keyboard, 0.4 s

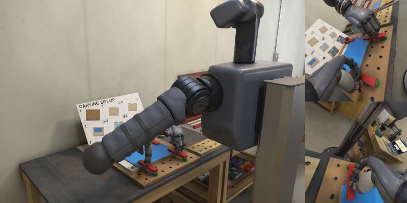R 129 573 1206, -1 100 0, 33 0 -94, 31, tips 16 23 124, 24 69 125, 6 69 125, -10 41 66, -21 39 59. L -21 573 1071, 1 100 -1, -3 -1 -100, 36, tips 15 -21 124, 23 -72 125, 7 -72 125, -10 -40 65, -21 -39 59. Base. Camera 628, 0 26 96, 100 0 0

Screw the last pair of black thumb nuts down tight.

R> a1 q22 x6 thumb 0 2 -1 index 0 -2 0 middle 0 -2 1 L> q36 x11 thumb 0 -5 0 index 0 6 0 middle 0 5 0
